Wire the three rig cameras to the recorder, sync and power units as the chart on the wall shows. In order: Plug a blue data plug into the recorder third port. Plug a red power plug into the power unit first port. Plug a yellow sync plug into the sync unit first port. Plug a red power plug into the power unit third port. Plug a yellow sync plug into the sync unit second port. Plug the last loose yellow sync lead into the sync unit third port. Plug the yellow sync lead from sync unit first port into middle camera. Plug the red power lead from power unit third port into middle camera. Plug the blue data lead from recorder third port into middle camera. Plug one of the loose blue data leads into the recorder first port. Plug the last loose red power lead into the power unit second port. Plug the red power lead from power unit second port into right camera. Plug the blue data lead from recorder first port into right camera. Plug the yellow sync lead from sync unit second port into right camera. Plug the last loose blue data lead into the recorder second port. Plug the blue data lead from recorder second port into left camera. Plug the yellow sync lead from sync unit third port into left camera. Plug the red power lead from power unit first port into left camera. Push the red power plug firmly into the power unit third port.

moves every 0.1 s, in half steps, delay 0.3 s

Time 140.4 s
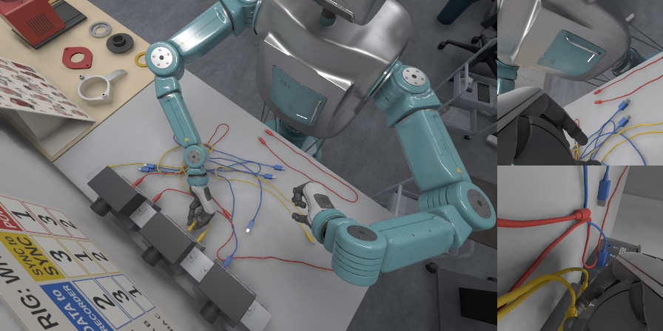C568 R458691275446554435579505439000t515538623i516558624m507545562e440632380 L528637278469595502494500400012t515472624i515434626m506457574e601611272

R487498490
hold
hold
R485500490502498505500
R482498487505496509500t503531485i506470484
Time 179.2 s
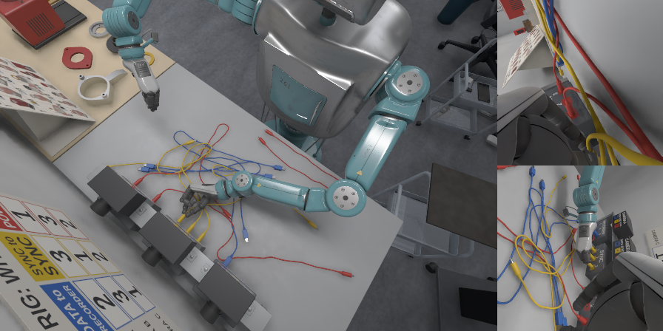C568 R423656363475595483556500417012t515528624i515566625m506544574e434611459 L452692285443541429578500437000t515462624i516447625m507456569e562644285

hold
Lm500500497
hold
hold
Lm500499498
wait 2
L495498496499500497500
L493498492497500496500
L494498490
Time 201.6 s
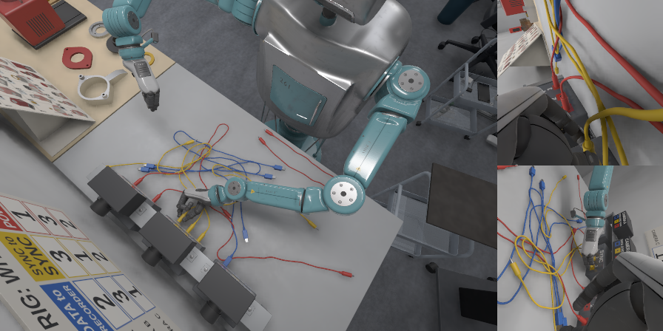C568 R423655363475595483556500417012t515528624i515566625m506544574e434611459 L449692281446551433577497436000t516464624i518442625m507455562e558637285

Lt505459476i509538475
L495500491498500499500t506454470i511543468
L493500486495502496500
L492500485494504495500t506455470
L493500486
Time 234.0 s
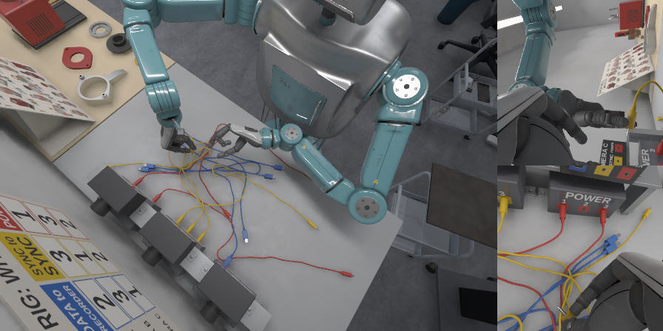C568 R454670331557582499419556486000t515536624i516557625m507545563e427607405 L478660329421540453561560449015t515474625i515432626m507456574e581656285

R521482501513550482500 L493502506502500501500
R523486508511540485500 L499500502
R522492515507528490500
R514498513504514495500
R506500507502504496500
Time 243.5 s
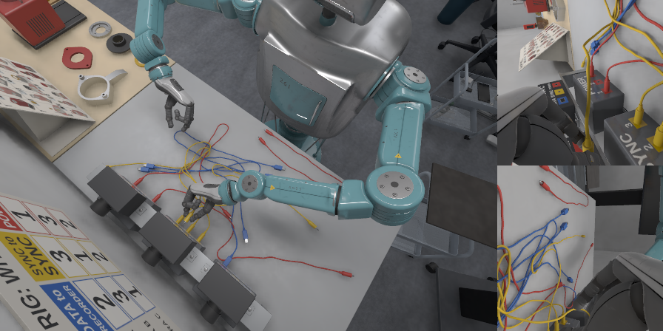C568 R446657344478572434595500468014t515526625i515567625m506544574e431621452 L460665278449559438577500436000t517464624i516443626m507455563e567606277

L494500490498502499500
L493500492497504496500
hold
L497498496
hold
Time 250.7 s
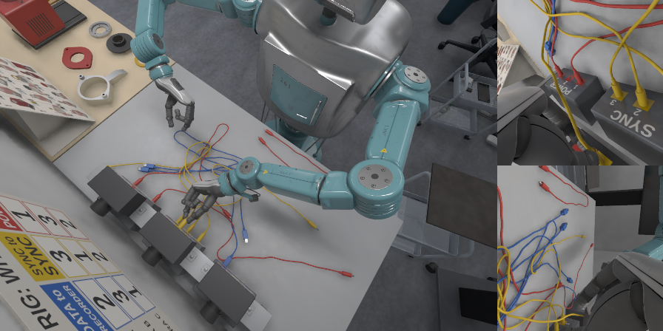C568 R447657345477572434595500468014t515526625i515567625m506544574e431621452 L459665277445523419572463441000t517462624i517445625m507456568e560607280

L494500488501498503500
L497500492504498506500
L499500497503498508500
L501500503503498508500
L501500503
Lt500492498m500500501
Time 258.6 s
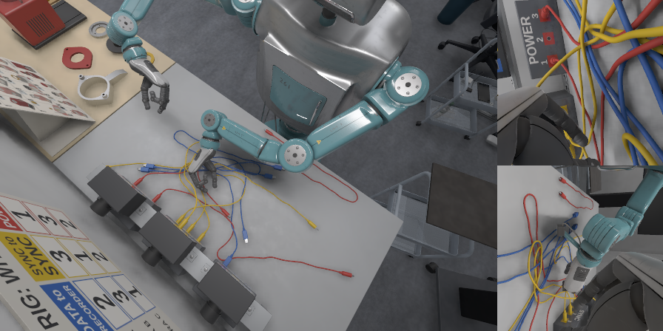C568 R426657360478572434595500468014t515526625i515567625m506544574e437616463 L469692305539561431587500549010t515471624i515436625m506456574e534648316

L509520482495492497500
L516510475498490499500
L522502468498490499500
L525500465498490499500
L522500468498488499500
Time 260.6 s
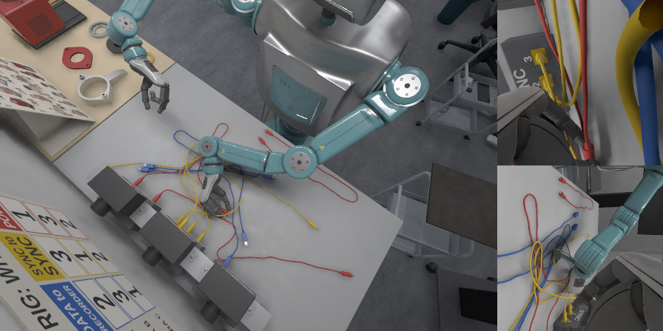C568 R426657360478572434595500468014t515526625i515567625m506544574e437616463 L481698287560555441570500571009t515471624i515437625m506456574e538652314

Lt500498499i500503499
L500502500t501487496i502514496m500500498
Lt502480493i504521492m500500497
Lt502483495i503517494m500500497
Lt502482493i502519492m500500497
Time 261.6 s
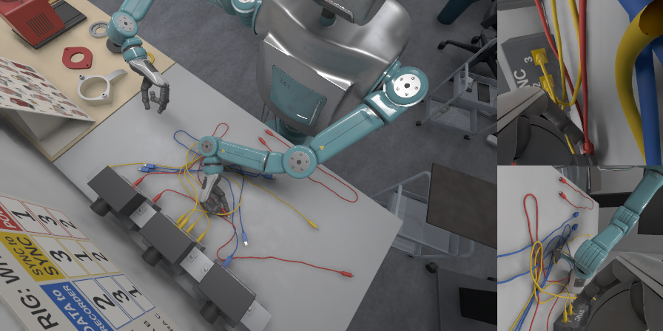C568 R426657360478572434595500468014t515526625i515567625m506544574e437616463 L481698287560555441570500571000t514465624i516443626m506456569e538652314

Lm500500497
hold
Lm500499498
L497500507
L491500520
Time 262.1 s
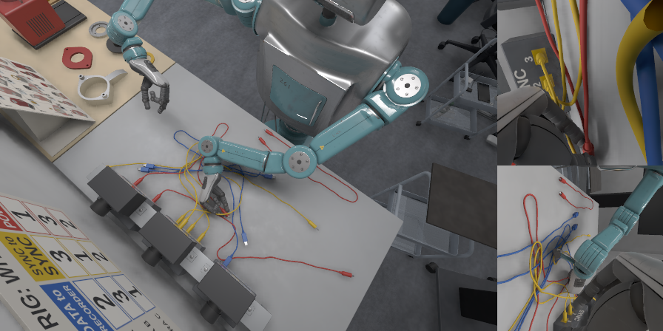C568 R426657361478572434595500468014t515526625i515567625m506544574e437616463 L481697287560555441570500571000t513464624i516443626m506456564e538652314

L485496533t505475490
L480494542t504482494i503519493m500500499
L478488541t504488496i502513495
L481482535i502514495
L486472524
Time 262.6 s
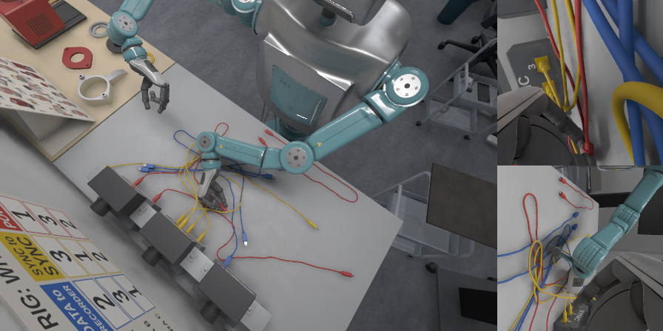C568 R426657360478572434595500468014t515526625i515567625m506544574e437616463 L480697290560555441570500571000t512464624i516443626m506455563e536652317

L493462514
L497468505
hold
hold
L500500500
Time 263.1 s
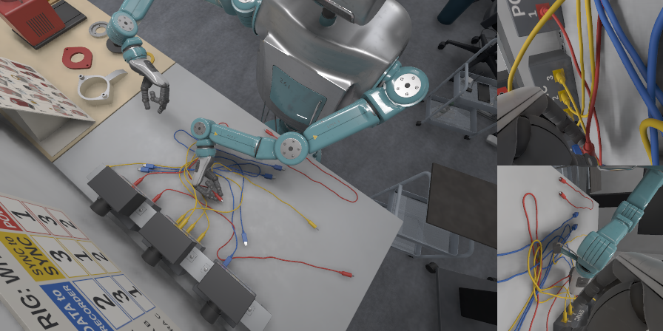C568 R426657360478572434595500468014t515526625i515567625m506544574e437616463 L476690299560555441570500571001t513465624i517443626m506455562e532649322

Lt503486496
L501490503500508500500t503483494i502518493
L501476507500516500500e511492468
L500464509500528500500t504482494
L501458512500540500500
L503452512501550498500i503519493
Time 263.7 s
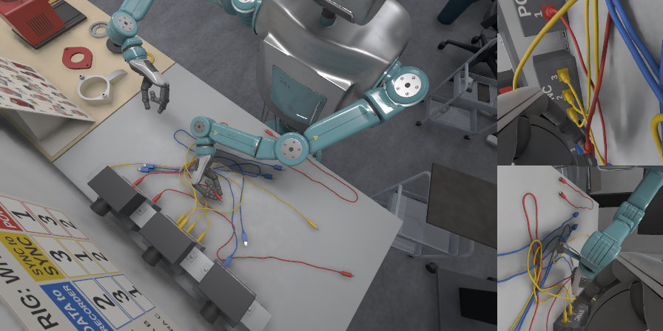C568 R426657361478572434595500468014t515526625i515567625m506544574e437616463 L475688299558555440572500570001t513465624i516443626m506455562e532648321

L500446513500556500500t504478492i504522491
L497446512500560500500t505475490i505525488
L493446510501560498500t506471488i506528486e542462431
L487446505501560498500t506468486i506531484e544456435
L482448500500562500500t507465483i507533481e551458438
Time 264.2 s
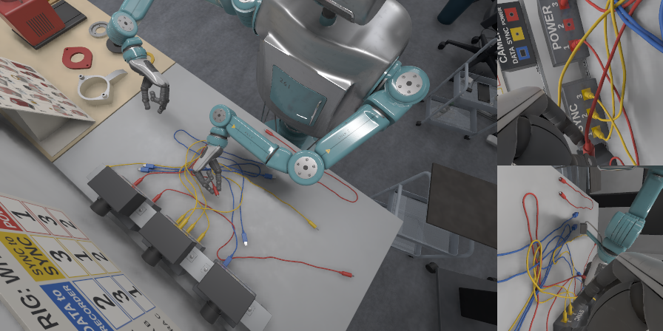C568 R426657360478572434595500468014t515526625i515567625m506544574e437616463 L475677301531555422593500537001t513465624i516443626m506455562e540645304

L477454493502562501500i507534481
L470462484503560499500
L467472476501558498500t508465483
L467482471500554500500
L470496466502544501500
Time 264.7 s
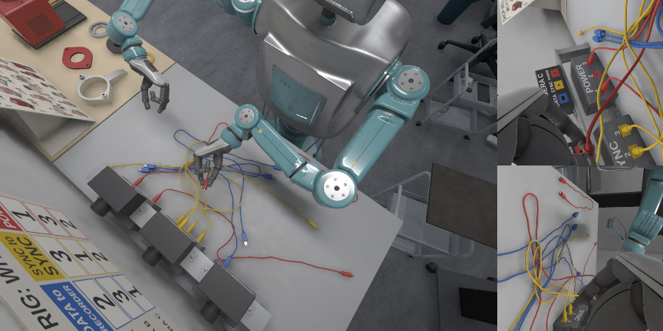C568 R426657361478572434595500468014t515526625i515567625m506544574e437616463 L470664302489555417599500487000t512464624i516444626m506455562e553635287

L469504459502532501500e528478482
L464514450502518501500e510484494
L462522440e496494500
L468526445t509468485i506531483
L478524458t509467485i506532483
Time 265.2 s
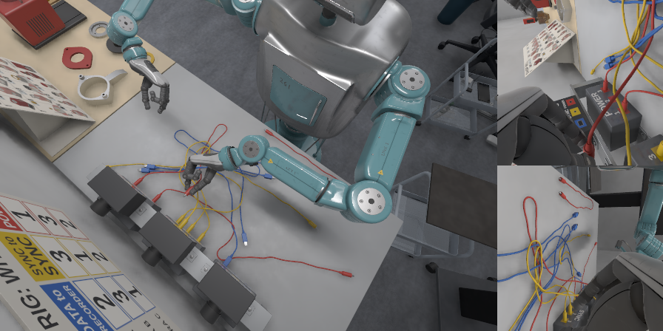C568 R426657360478572434595500468014t515526625i515567625m506544574e437616463 L460659296453555431582499443000t511464624i516444626m506455562e565628279

L488514479t508474489i504525488
L497506492500502500500t508481494i503518493m500500499
Lt507483494i502517493
Lm501500500
Lt505482494m500500501
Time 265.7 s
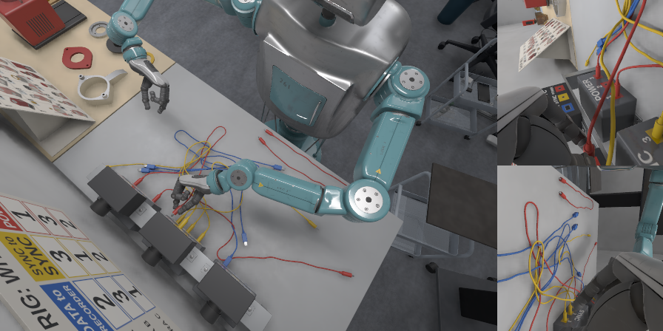C568 R426657360478572434595500468014t515526625i515567625m506544574e437616463 L452665283449556434579500439000t512464624i517444626m506455562e563628279

L500500500500498500500
L496500498504496497500
L493500497506494496500
L494498493t502482494
L495498491501500498500
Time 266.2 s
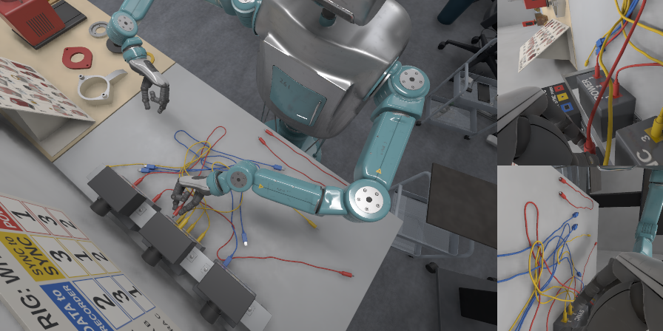C568 R426657360478572434595500468014t515526625i515567625m506544574e437616463 L452665282449555434579500439001t515465625i516443626m506455562e564627279

L495500491499502497500
L494500493497502496500
Lt502480493i504520492
L496500494t502476491i505524490
Lt502473489i503527487
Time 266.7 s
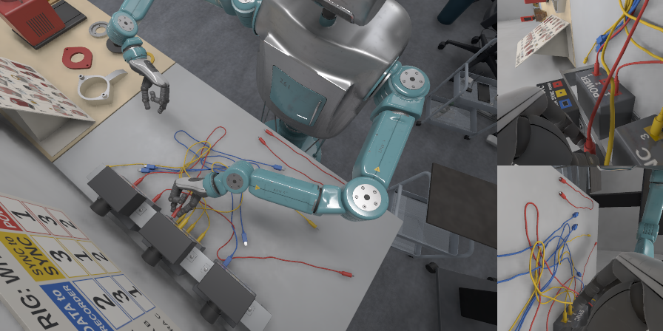C568 R426657360478572434595500468014t515526625i515567625m506544574e437616463 L451665281452558435580499440001t515465625i516443626m506455562e562626280

L499500497t503470487i502530484
Lt505469485i506532482
L500500496500500500500t506466483i507535480
L497500492499504497500
L495500487494510493500i507534481
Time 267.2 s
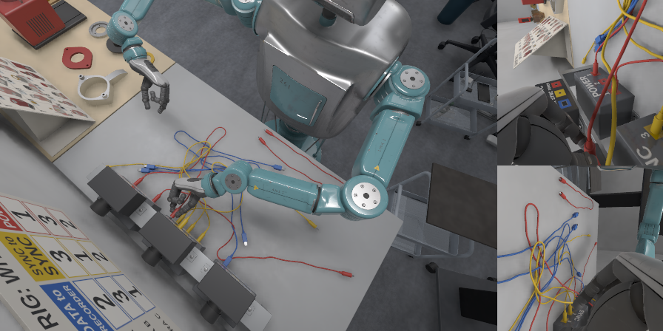C568 R426657361478572434595500468014t515526625i515567625m506544574e437616463 L450665281452558434580498440000t514464624i517443626m506455562e561625280

L495498487494510493500
hold
hold
L495502487497506496500
L493500481494510493500
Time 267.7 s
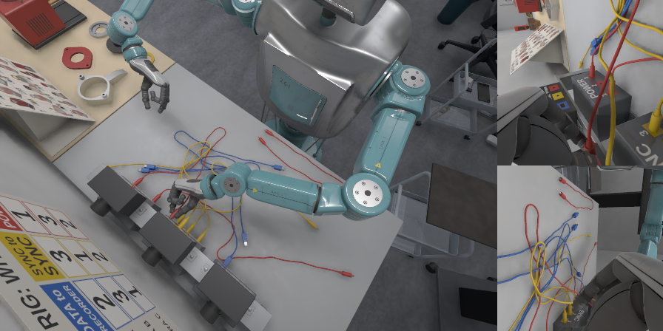C568 R426657361478572434595500468014t515526625i515567625m506544574e437616463 L450665280451559436577494436000t514464624i516444626m506455562e560621280

L493498481494506495500
L495500482496502498500
hold
hold
L495502487496502498500t503466483
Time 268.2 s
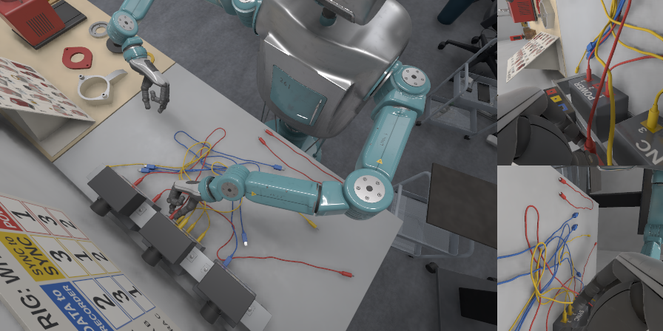C568 R426657361478572434595500468014t515526625i515567625m506544574e437616463 L450664279450559437573489432000t515463624i516444626m506455562e559618280

L494500484495504496500
L494500484495502496500
hold
Lt505474486
hold
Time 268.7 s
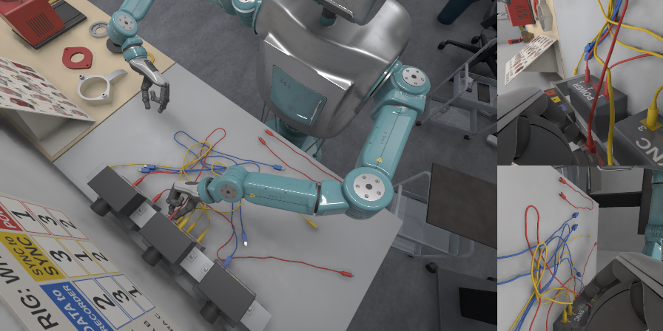C568 R426657361478572434595500468014t515526625i515567625m506544574e437616463 L449664279449559438571488430000t516463624i516444626m506455562e559616281

L504510491t503510503i499494501m500502509
L513498500500496500500t503516503i499488501
L527484513500492500500t502517503i498486501
L543474527500482500500i499488500
L559470530500470504500t500505500i499494500m500500502
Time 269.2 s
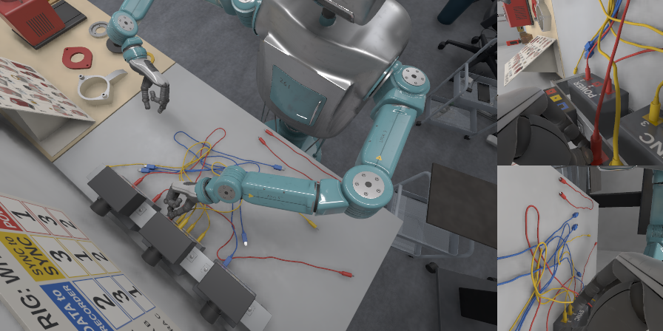C568 R426657361478572434595500468014t515526625i515567625m506544574e437616463 L449663278449558437571486431000t514458623i516446625m506457567e558615281

L575484520499460506500i500499500m500500502e535514486
L586502505499454506500m500500502e535520488
L587522495501452507500m500500502e531534490
L585538485500452509500e528540493
L579552478499452506500
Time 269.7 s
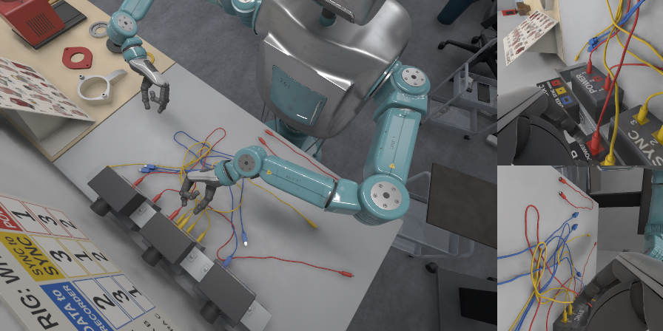C568 R426657360478572434595500468014t515526625i515567625m506544574e437616463 L464658283464557426586489450012t515472624i515433625m506457573e566617277

L573560473499452506500
L566566469499454506500
L557570467499454506500
L545570470500456504500e496546514
L533566476500464504500e490540515
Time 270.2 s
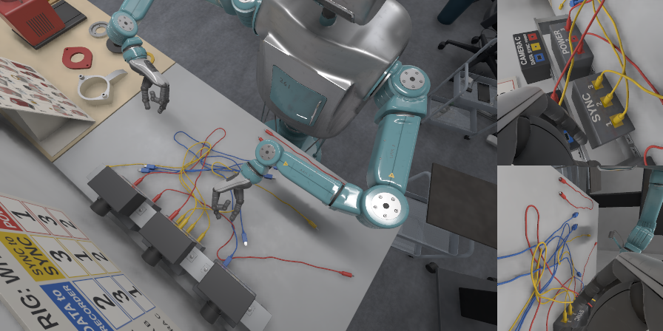C568 R426657361478572434595500468014t515526625i515567625m506544574e437616463 L487670277495556417600496491012t515472624i515433625m506457574e573627276

L523558480498478504500e497532512
L514548484499490502500
L506526492500496500500
hold
hold
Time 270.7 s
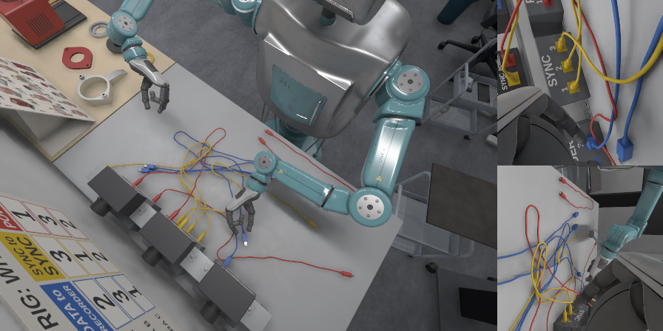C568 R426657360478572434595500468014t515526625i515567625m506544574e437616463 L498687270518556419598500522012t515472624i515433625m506457574e573639279

hold
L497518496
L496534494501502498500
L500536496
L501530498502502501500
L500522500
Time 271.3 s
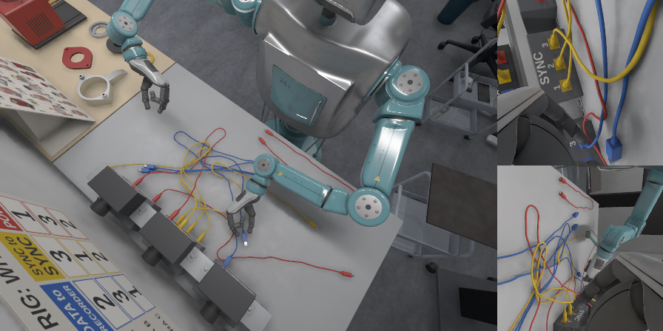C568 R426657360478572434595500468014t515526625i515567625m506544574e437616463 L498690269519556419597500523012t515472624i515433625m506457574e574642280

L500514500
hold
hold
hold
L502502492i500501500
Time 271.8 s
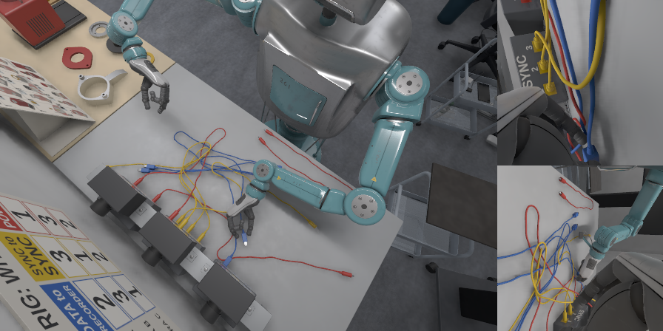C568 R426657360478572434595500468014t515526625i515567625m506544574e437616463 L498697269518556419598500522012t515472624i515433626m506457574e574645281

L503502484
L505502485
Li501501500
hold
hold
L503502499
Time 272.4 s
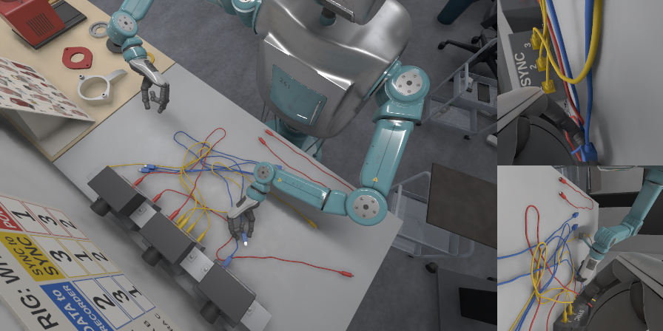C568 R426657361478572434595500468014t515526625i515567625m506544574e437616463 L498697267518557419598500521012t515472624i515433625m506457574e575645281

L502502501499502497500
L501502503
hold
hold
Li500502499
Lt500498500i500504499
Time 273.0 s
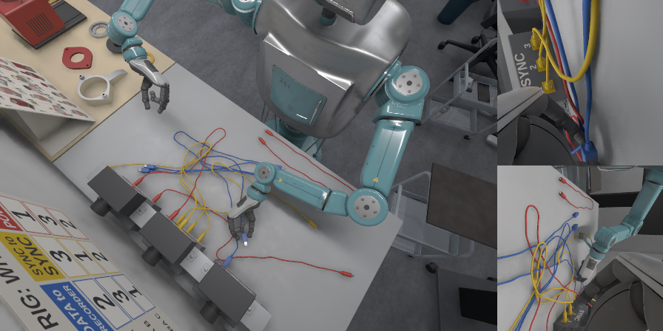C568 R426657360478572434595500468014t515526625i515567625m506544574e437616463 L498697267517556419598500520012t515472624i515433626m506457574e575644280

Lt500496500i500505500
Lt500496500
Lt500496500i501505500
Lt500496500i501506500
Li501506500
Lt500496500i501506500
Lt501491498i502511497m500500499
Lt502481494i504520492m500500497
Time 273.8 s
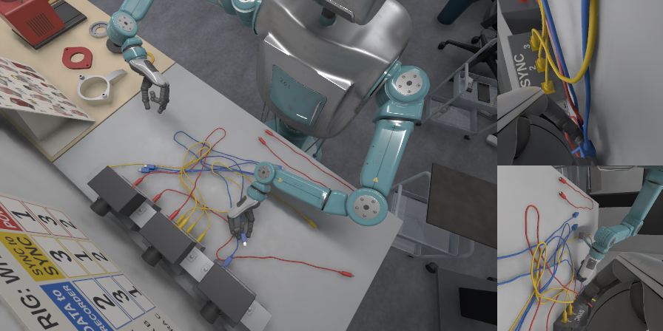C568 R426657360478572434595500468014t515526625i515567625m506544574e437616463 L498697267517556419598499520004t515467624i515438626m506457574e575645281

Lt503474489i505528487
Li504527488m500500497
Lm500500497
Lt503475490m500500497
Lm500500497
